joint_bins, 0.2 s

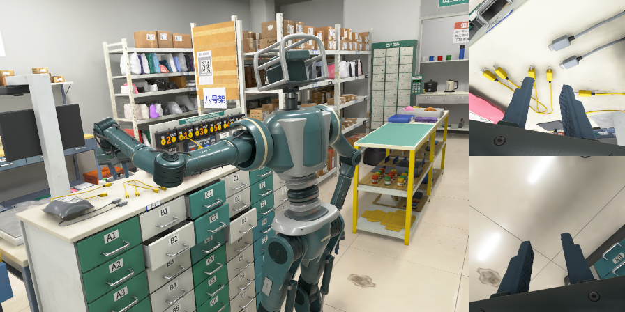R joints 2 56 -85 79 -164 24 -81, 93 -379 584, -1 -1 -100, 44 90 -1, 34. L joints 110 98 -90 91 106 -90 -39, 383 537 1172, 36 -27 -89, 58 82 -1, 32. Torso joints 487. Base. Camera -805 1013 1515, 74 -63 -24, -66 -75 -6

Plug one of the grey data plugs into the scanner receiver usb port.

128 128 128 128 128 128 128 78 121 113 123 96 144 117 63 74 128 128 128 128
